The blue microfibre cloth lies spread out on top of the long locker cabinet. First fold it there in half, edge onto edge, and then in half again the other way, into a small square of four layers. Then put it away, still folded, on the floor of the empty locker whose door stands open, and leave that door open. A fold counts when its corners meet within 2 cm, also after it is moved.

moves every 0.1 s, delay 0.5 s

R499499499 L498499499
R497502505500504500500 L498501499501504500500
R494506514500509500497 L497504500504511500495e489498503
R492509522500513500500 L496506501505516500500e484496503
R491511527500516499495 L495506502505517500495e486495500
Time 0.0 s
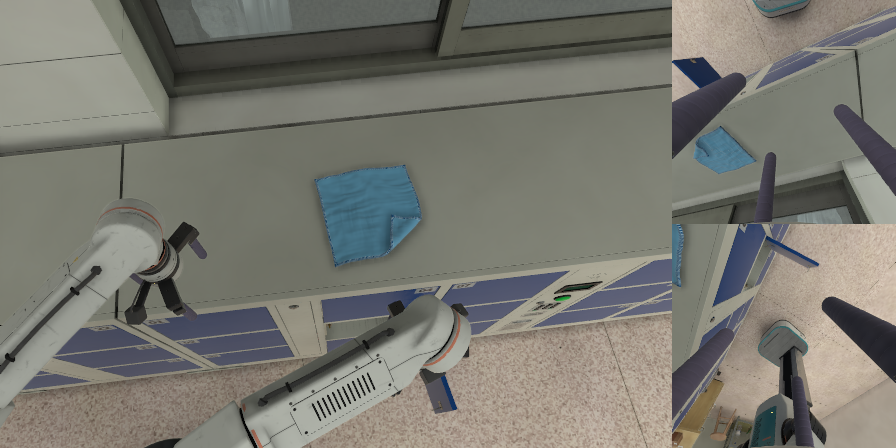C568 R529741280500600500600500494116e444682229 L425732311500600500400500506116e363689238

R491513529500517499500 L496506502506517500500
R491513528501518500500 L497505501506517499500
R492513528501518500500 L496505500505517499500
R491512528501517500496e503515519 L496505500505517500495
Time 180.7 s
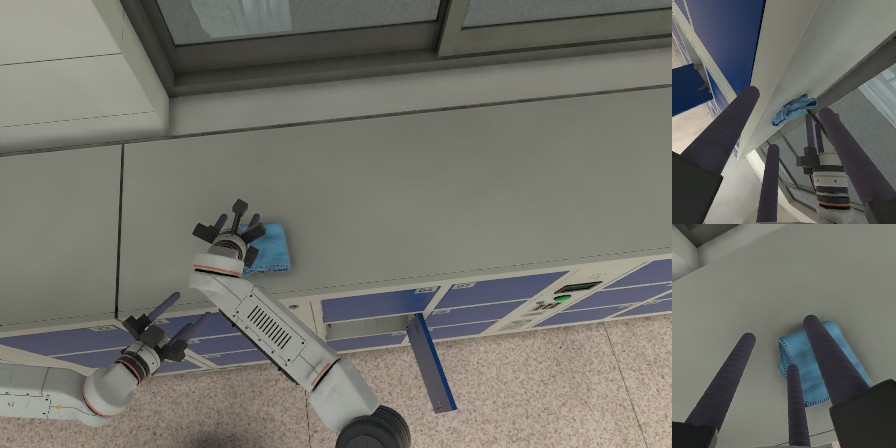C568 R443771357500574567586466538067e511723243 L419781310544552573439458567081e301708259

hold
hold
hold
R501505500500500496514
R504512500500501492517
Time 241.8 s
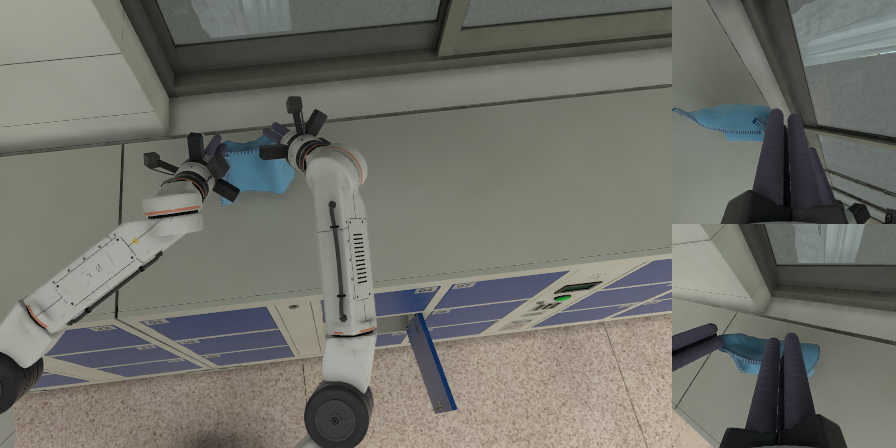C568 R463728391447553566551457575009e498727256 L438728384510553584507415553009e358720268

hold
hold
hold
hold
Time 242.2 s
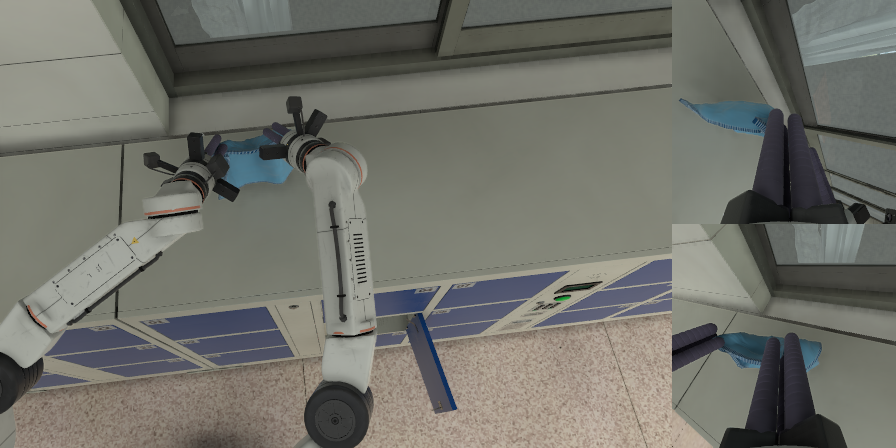C568 R463728391447553566551457575009e498727256 L438728384510553584507415553009e358720268

hold
hold
hold
hold
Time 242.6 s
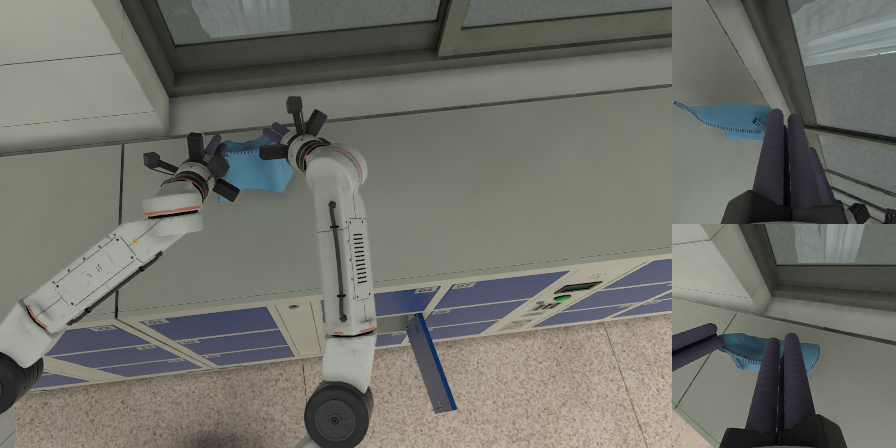C568 R463728391447553566551457575009e498727256 L438728384510553584507415553009e358720268

hold
hold
hold
hold
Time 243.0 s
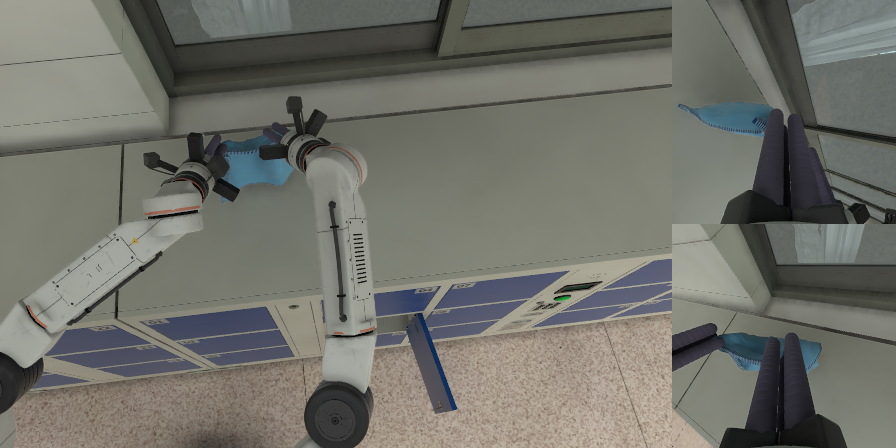C568 R463728391447553566551457575009e498727256 L438728384510553584507415553009e358720268

hold
hold
hold
hold
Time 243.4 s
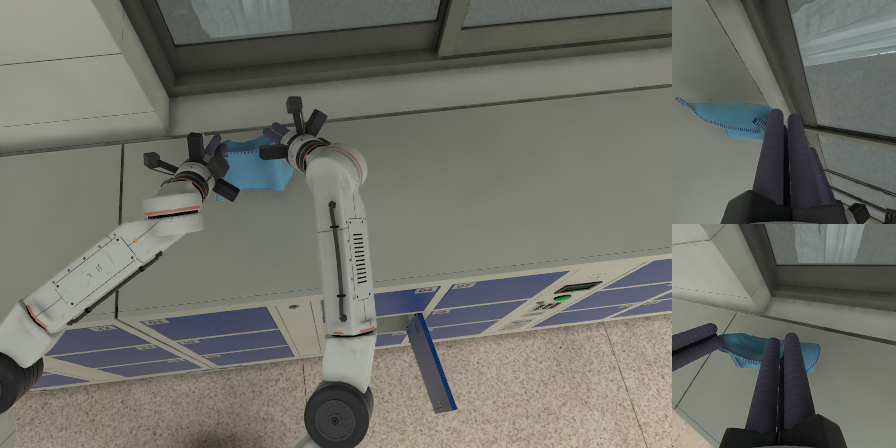C568 R463728391447553566551457575009e498727256 L438728384510553584507415553009e358720268

hold
hold
hold
hold
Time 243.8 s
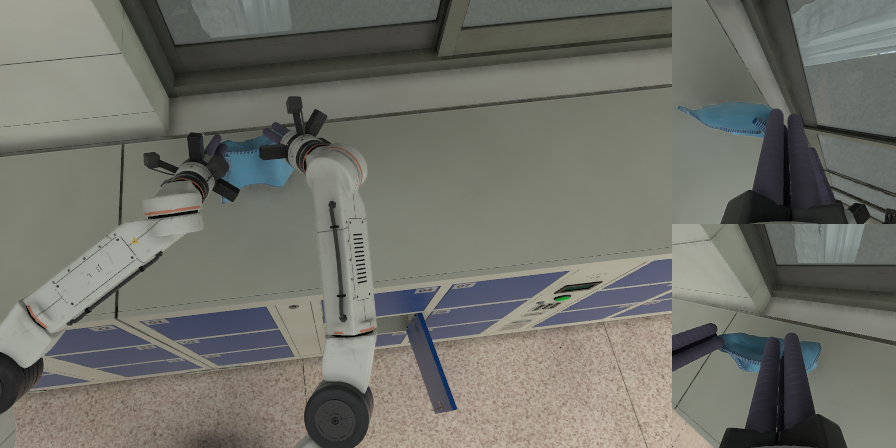C568 R463728391447553566551457575009e498727256 L438728384510553584507415553009e358720268

hold
hold
hold
hold
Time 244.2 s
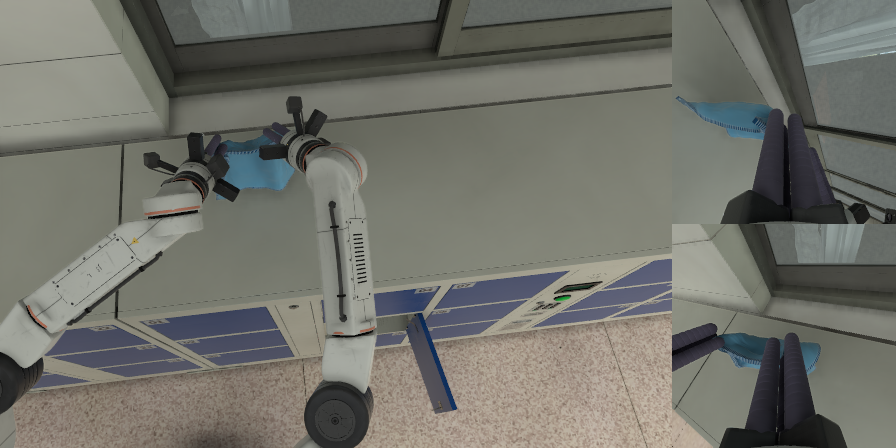C568 R463728391447553566551457575009e498727256 L438728384510553584507415553009e358720268

hold
hold
hold
hold
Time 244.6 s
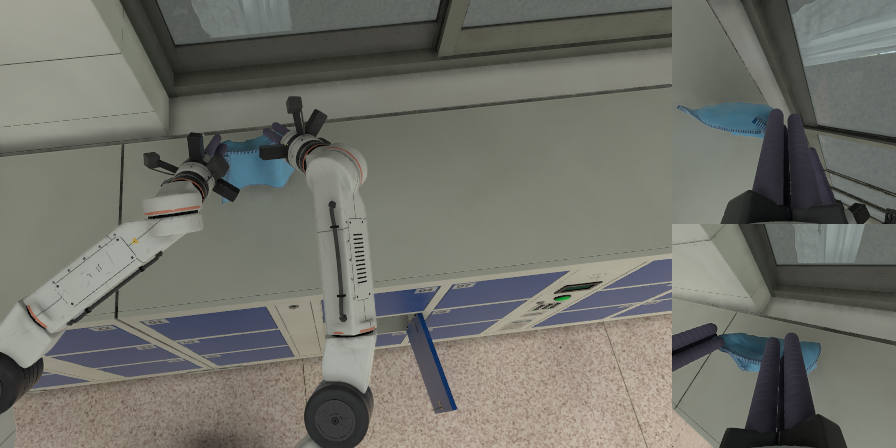C568 R463728391447553566551457575009e498727256 L438728384510553584507415553009e358720268

hold
hold
hold
hold
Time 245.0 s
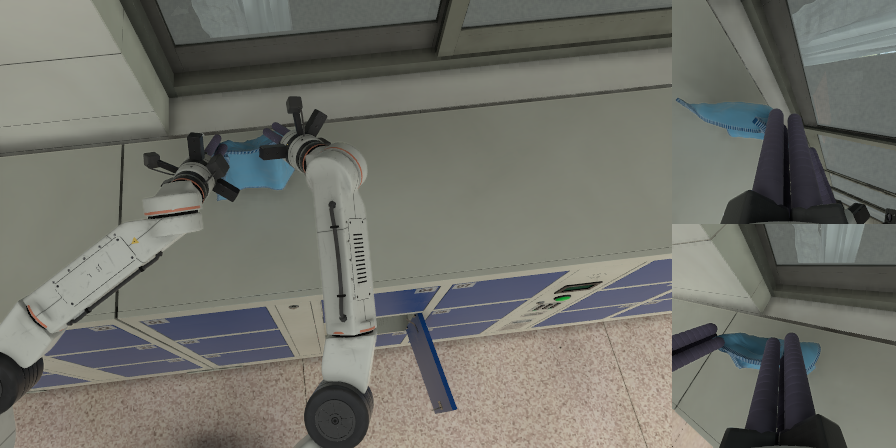C568 R463728391447553566551457575009e498727256 L438728384510553584507415553009e358720268

hold
hold
hold
hold
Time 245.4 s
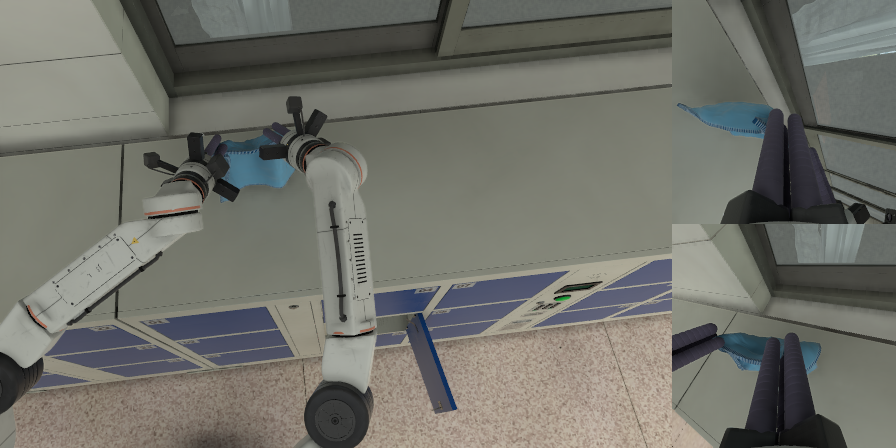C568 R463728391447553566551457575009e498727256 L438728384510553584507415553009e358720268

hold
hold
hold
hold
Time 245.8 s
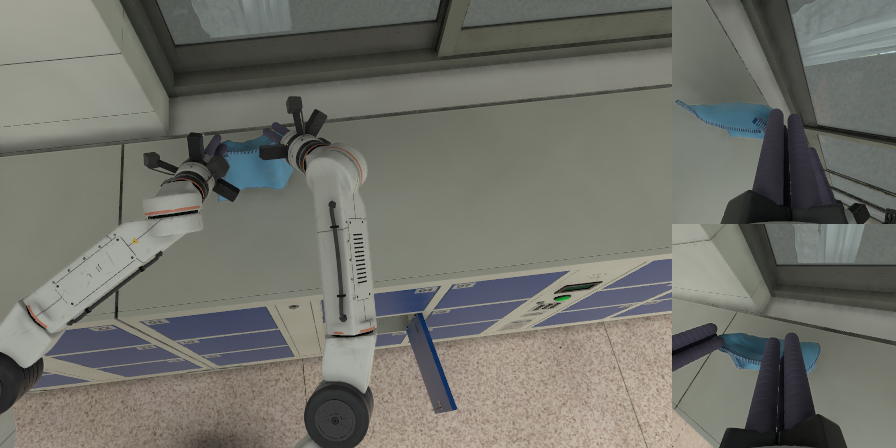C568 R463728391447553566551457575009e498727256 L438728384510553584507415553009e358720268

hold
hold
hold
hold
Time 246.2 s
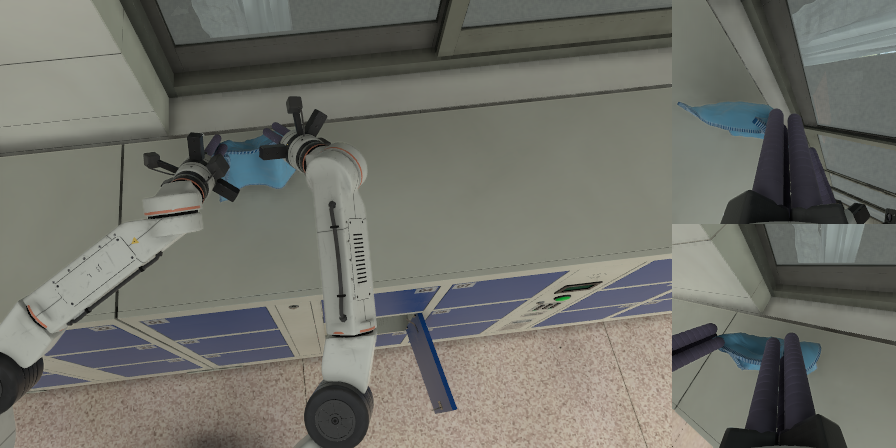C568 R463728391447553566551457575009e498727256 L438728384510553584507415553009e358720268

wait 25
R499509496 L498508497
R499518493 L498517494
R500519485 L500519486499500500500
R501515476499500499500 L502516476
R503512470499500498500 L502513471498500500500e486498502
R502512469500499497500 L501512470e488500503
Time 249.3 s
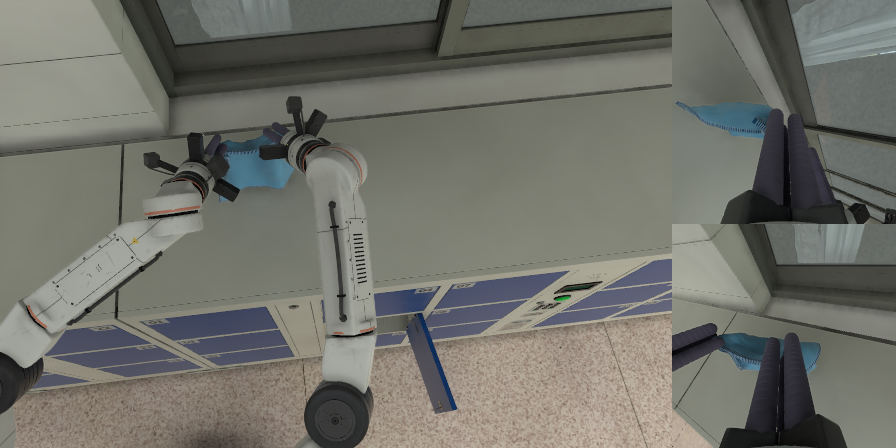C568 R463728391447553566551457575009e498727256 L438728384510553584507415553009e358720268

R501516471501499495500 L501515473498500500500
R501518474502500493500 L501518475497500500500
R501518475503500492500 L502519476497500501500
R502519475503500492500e516507482 L501519476497500501500e496502502
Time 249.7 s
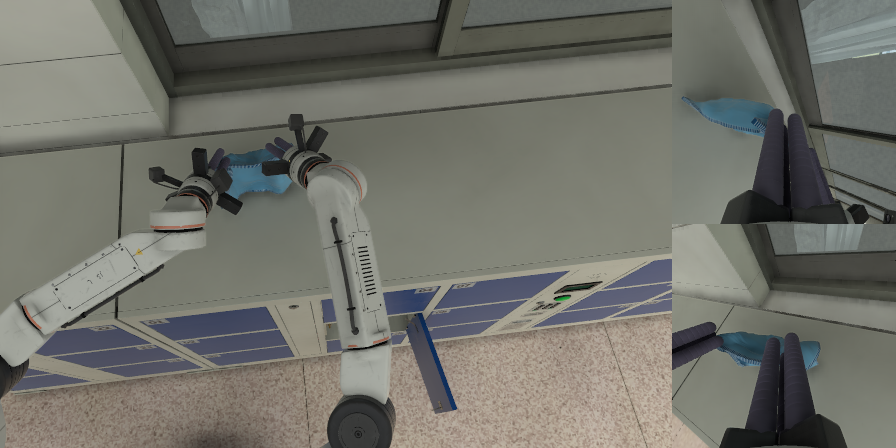C568 R464736386448554566551457575009e509729249 L438736379510553584507415553009e351718270

R502520475502500491500e515507482 L502520475497500500500
R501520476503500491500e513505483 L502521477497500500500
R501520478503501491500e511504484 L501522479496500501500
R501522479503502491500 L501523479496501500500
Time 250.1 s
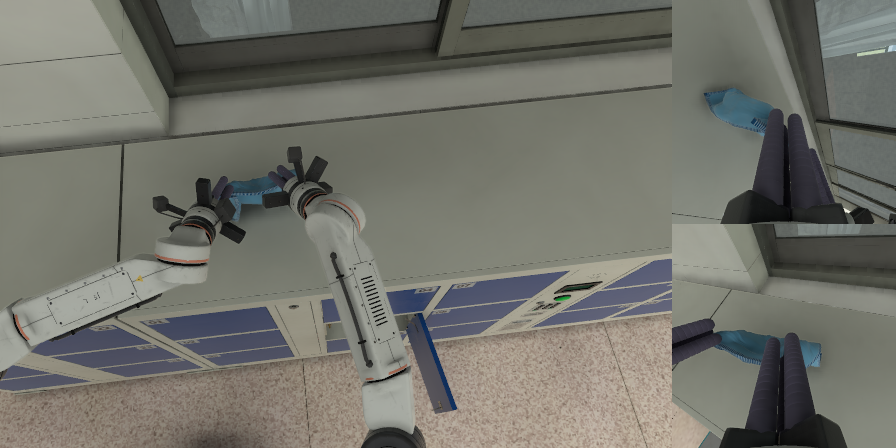C568 R465743373452556568548452574009e520730237 L439743367511556582507417555009e345716270

R501523479503502491500 L501523479497501500500
R501523478502501491500 L501523479497501501500
R501522478502501492500 L501523479497501501500e500506503
R501521478503502492500 L501523479497501500500e499507504
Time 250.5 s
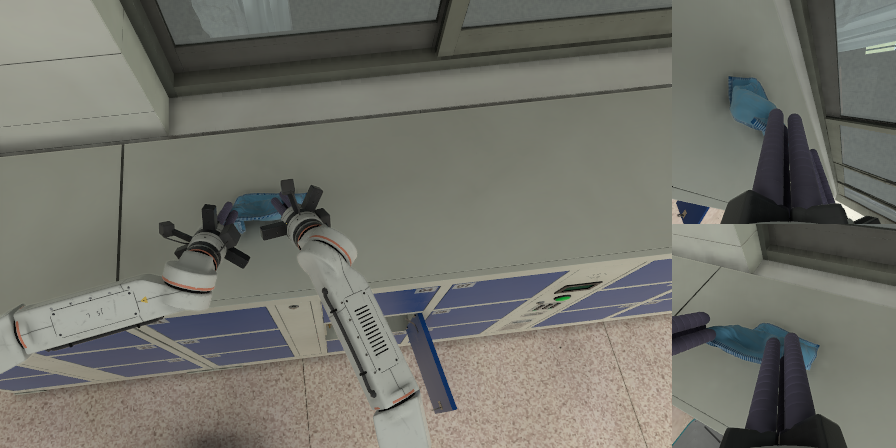C568 R467752363460558571541443571009e528732227 L441752357510559580507419558009e342716270

R499521478503503492500 L499523479497501500500e498505503
R497520477502503494500 L496521479497502500500e496504503
R493519476500504497500 L492520478498503500500e491504503
R489518476498504501500 L489519479498504500500e486504503
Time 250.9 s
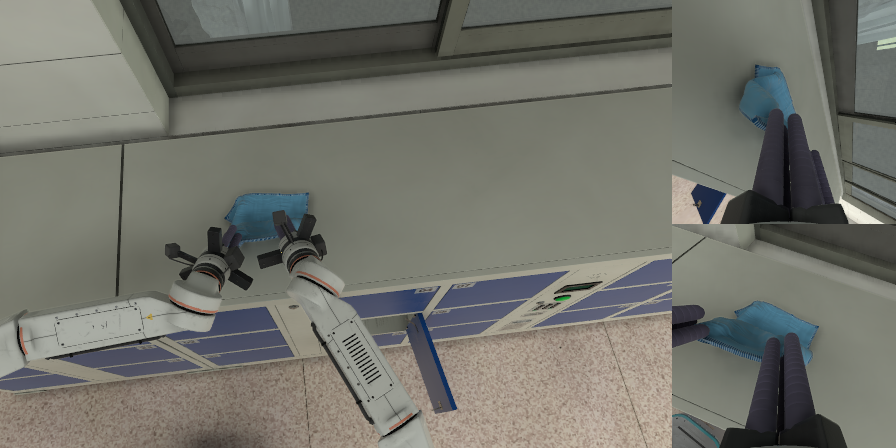C568 R468763354469560574534434567009e533734219 L442763348511563577509422562009e341716270

R486517476496504504500 L486518480499504500500e482504503
R486516477496505505500 L485516480500505500500e481504503
R487514479496505504500 L485514482500505501500e482504502
R489512483497503504500 L488511486499504500500e486505502
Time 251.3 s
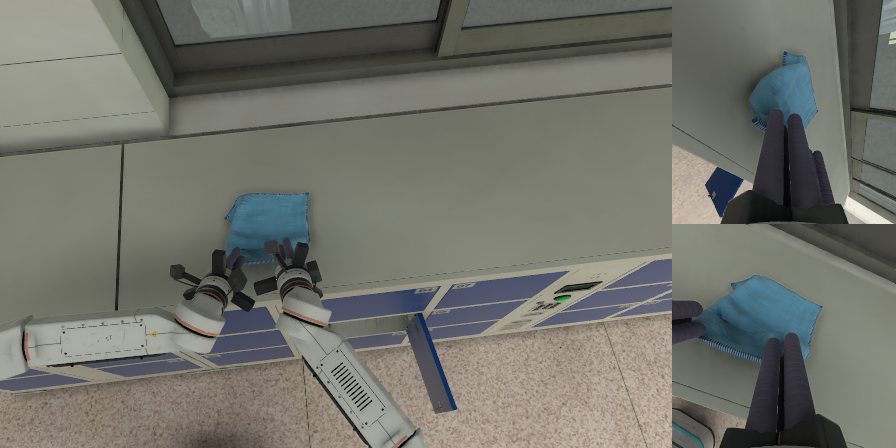C568 R468773344479559578530428563009e536737213 L442773339512566574510425565009e338717271

R493506490498502502500 L493506492e493504501
Le499502501
R499499499500500500500 L499499499
hold
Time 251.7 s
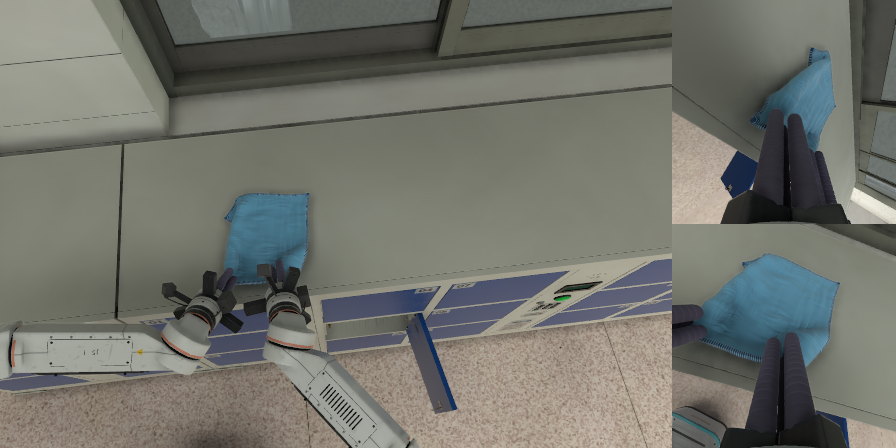C568 R463781334482561577537432563009e538740210 L437782330517566573515425565009e330718272

hold
hold
hold
R499498499
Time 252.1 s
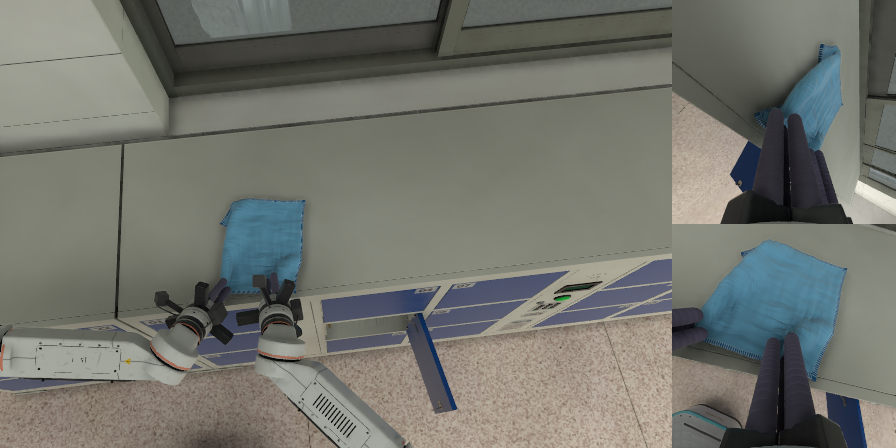C568 R460784329482563575542435564009e538740210 L433785326520567571517426565009e326719272

R500498499 L500498499
hold
hold
hold
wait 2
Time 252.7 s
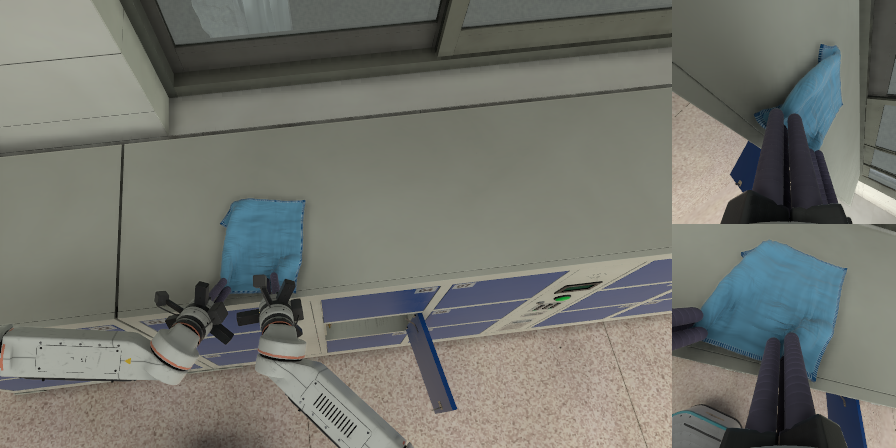C568 R460784329482563576542435564009e538740209 L433785326520567571517426565009e326719272

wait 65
R500499500497500505510
R501499501494500510517
R502499503493500512500
R502498503493500511512
R502498503494500510500
R502497504495500509508
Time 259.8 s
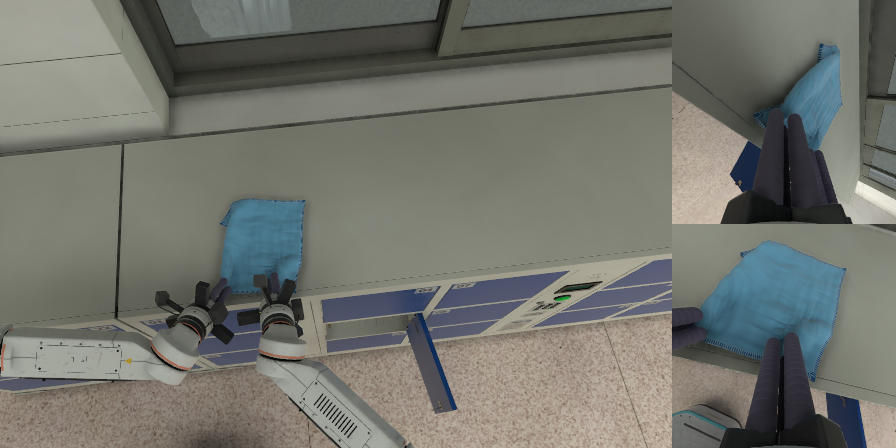C568 R460784329482563576542435564009e538740209 L434785326520567571517426565009e326718272

R503497504496500508500
R503495503496500507500
R503489501
R504481499499500501492
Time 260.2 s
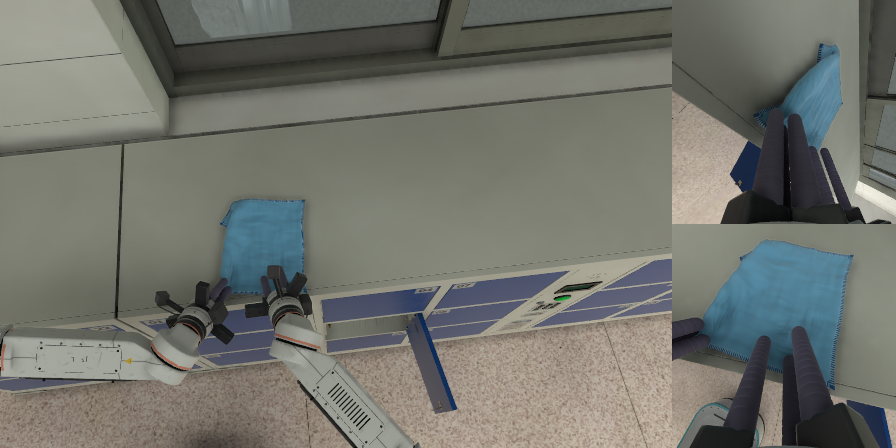C568 R461784331472567569551450570038e539741208 L434785326520567571517426565009e326718272

R507476497500502500500e501500497
R511475496500503500484
R511478495500504500500
R509482495499506502503
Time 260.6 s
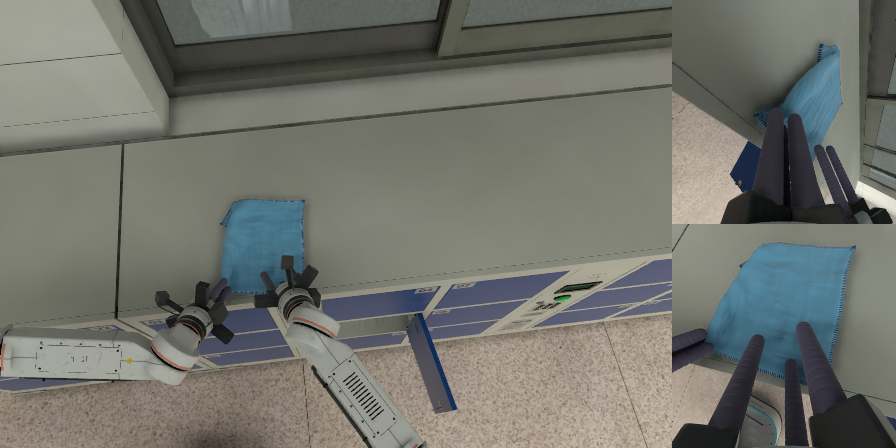C568 R463783333463567564557462573046e539742209 L434785326520567571517426565009e326718272

R505490497494515511500
R501496499489523521505
R499499499487527526500
R499499499487528527500
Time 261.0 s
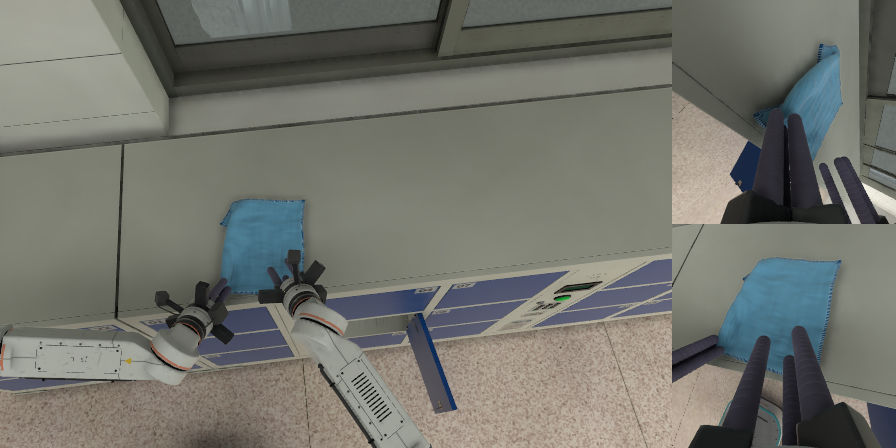C568 R467774332464567565559463572030e540742207 L434785326520567571517426565009e326718272

R498498499486528527500
R499499499486527527500
R499499499487527527505
R499499498487528527500e499499501
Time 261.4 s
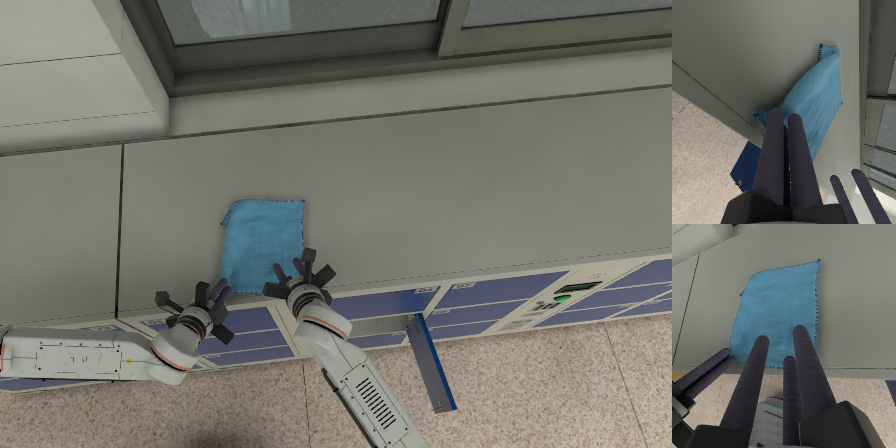C568 R470770331467567566578481559035e540740205 L434785326520567571517426565009e326718272

R498499498486528527500
R498499499486527527500
R499498499487527527500
R499499499487528527504
